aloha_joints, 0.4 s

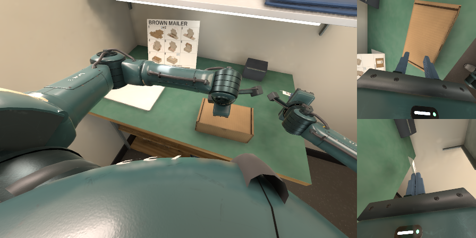R joints 56 39 -78 93 -10 -60 0, 651 -215 167, 94 -14 -31, 31 -5 95, 0. L joints 72 23 -85 109 42 -88 4, 489 29 172, 53 -4 -84, -83 -18 -52, 38. Torso joints 449. Base. Head 24 53. Camera 96 31 568, 54 24 -80, 41 -91 0
[1.256, 0.406, -1.475, 1.899, 0.730, -1.530, 0.066, 0.35, 0.985, 0.688, -1.370, 1.617, -0.181, -1.042, 0.006, 0.00, 0.449, 0.000, 0.000, 0.000, 0.421, 0.932]

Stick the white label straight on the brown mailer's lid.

[1.193, 0.585, -1.321, 1.656, 1.197, -1.228, -0.402, 0.33, 0.942, 0.600, -1.444, 1.835, -0.256, -1.227, -0.010, 0.00, 0.449, 0.000, 0.000, 0.000, 0.421, 0.932]
